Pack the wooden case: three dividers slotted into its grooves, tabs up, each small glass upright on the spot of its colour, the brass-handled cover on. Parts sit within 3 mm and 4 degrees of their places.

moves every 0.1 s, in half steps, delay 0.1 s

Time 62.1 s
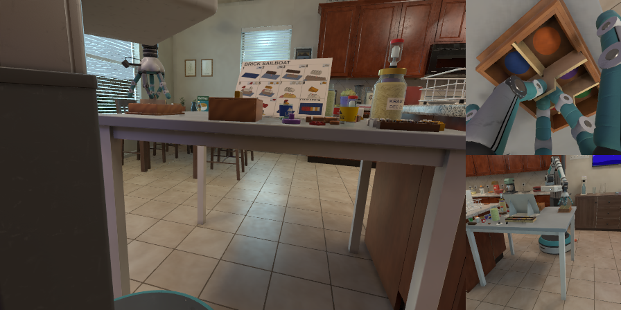C512 R415495506500600504530496595002t500493645i590471645m506508648r494508648l405469643e436359434

R501518497498500501500t500503498m499498499r502497498l499500499
R502512499t500499500m501500500r498500500l501500500
Rm501501501r498501501l501500501
Rm502502500
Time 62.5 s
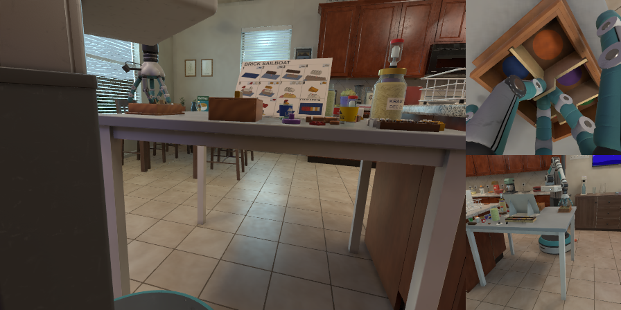C512 R415498506500600503530497595002t500491646i590471645m506508648r495508647l405469643e435362436

R501504497497500499500t500500499r498502500
Rt500497499i504499498m504505500r497504500l498500499
R501502497t500492499i510497494m506508500r495507499l493498495
Rt500488500i513496492m508512500r494510499l491498494
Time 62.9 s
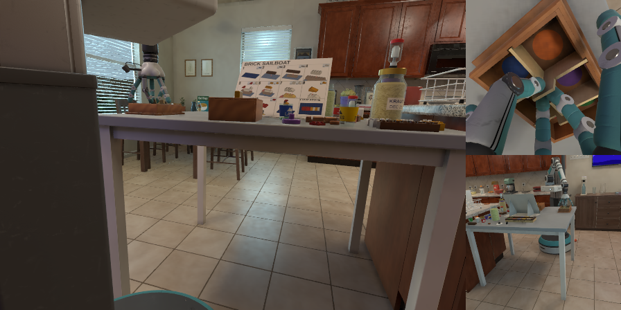C512 R415499506501600502530498595006t500489645i591471645m506508646r492509647l403468642e435362436

Rt500491501i513496492m508512500l489496491
Rt500493502i512496491m503505500r498503500l490497492
Ri510496492m499499500l494498495
Ri505498496r501498500
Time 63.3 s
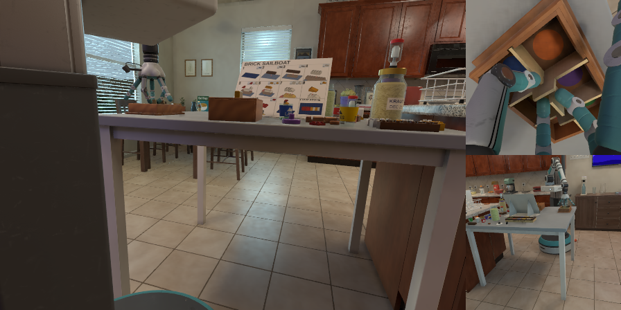C512 R415499506501600502530498595027t500480645i607466635m514519646r488517646l394465635e435363437

R501498497t500497502i507498494l496499497
R501486497i504499496r501499500
R502472495t500493501m502502500r498503500
R517462488t500493500m504506500r496506500l496499496
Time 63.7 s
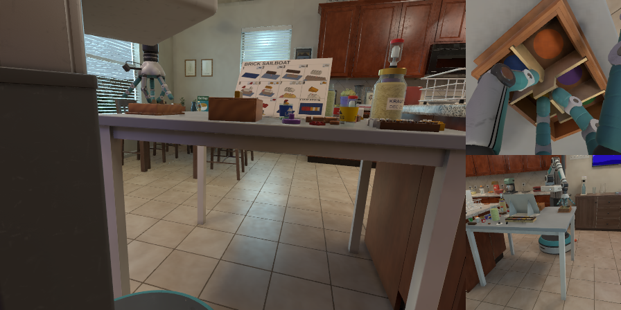C512 R415496505501600502530498595026t500477647i611464631m512516646r488516646l391465632e435361435

R536458476501502502500t500492499i503499497m506508500r494509500
R567462457501504502500t500492499i502499498m507510500r493510500l497499497
R593470441501506502500t500491500m507510501r493510501
R608478433501506502500t500493500i503499497r494508500
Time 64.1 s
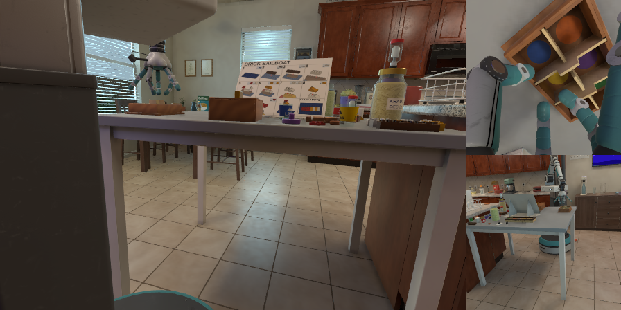C512 R429489497499600502532498595049t500466646i611464631m519526646r481526646l388464629e443351427

R609482431500508500500r496505500
R611484430498508501500
R611484430499506503500m501501500
R611484430499506503500
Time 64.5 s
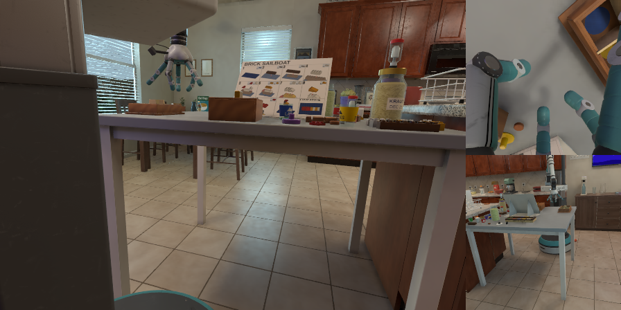C512 R453485482497600502537499593059t500462646i611464631m522530647r478531646l387464629e455342418

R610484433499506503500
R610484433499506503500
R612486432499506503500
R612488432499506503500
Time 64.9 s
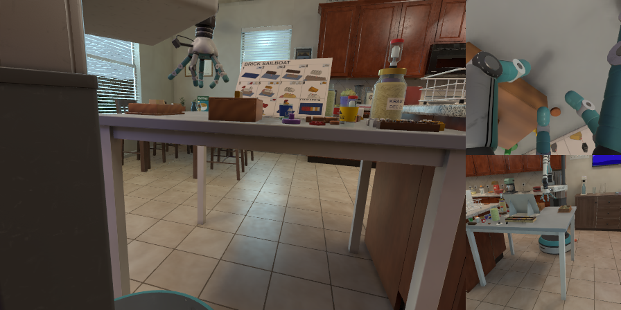C512 R474482470495600503541500591060t500462646i611464631m522530647r478531646l387464629e463338410

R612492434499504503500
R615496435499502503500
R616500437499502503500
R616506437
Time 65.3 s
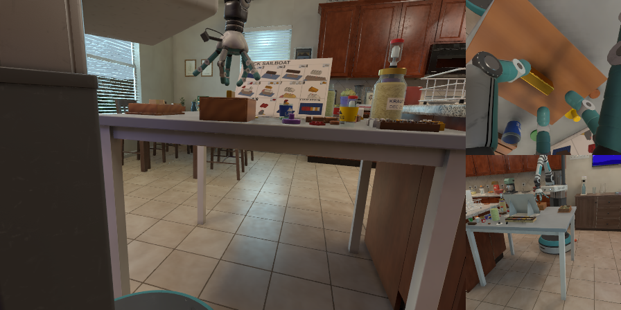C512 R498481456492600503543501590060t500462646i611464631m522530647r478531646l387464629e473336402

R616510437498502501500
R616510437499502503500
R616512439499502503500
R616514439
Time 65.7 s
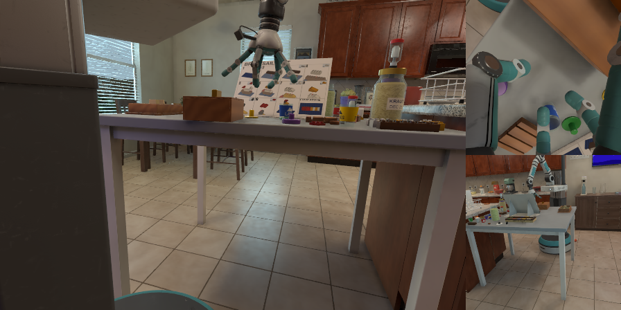C512 R523483442489599503545502590060t500462646i611464631m522530647r477531646l387464629e485339399

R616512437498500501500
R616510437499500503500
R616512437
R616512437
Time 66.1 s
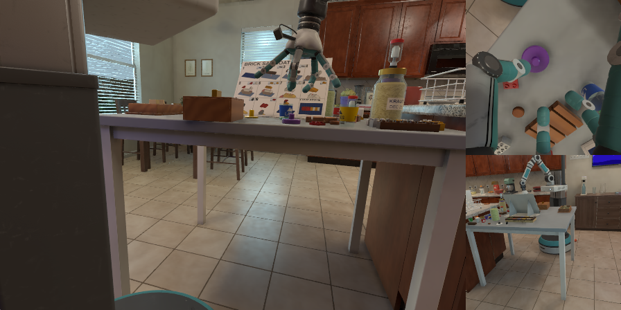C512 R548486429487599503545504589060t500462646i611464631m522530647r477531646l387464629e499344396

R614512438500502500500
R603514444
R588516449
R561512463
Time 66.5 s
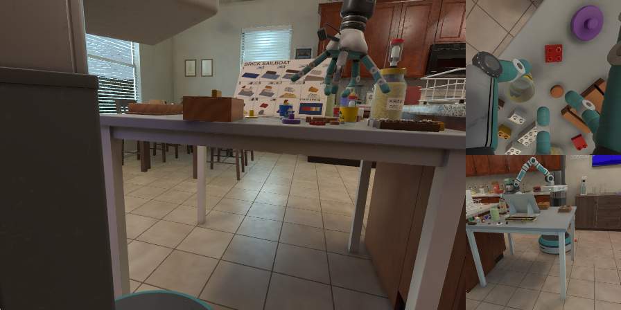C512 R572489416486599503545504589060t500462646i611464631m522530647r477531646l387464629e513353391

R536508476
R516502490
hold
hold
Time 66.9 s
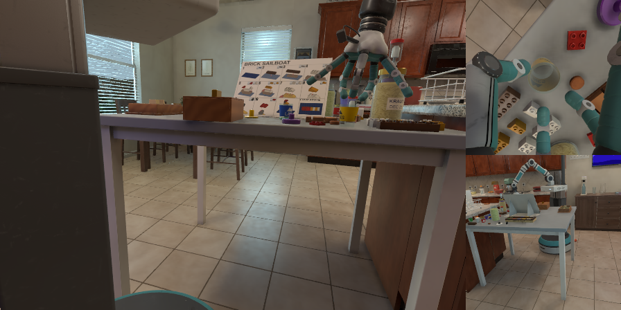C512 R579491412486599503545504589060t500462646i611464631m522530647r477531646l387464629e518357389

hold
R497498499
hold
R497504499
R497516499
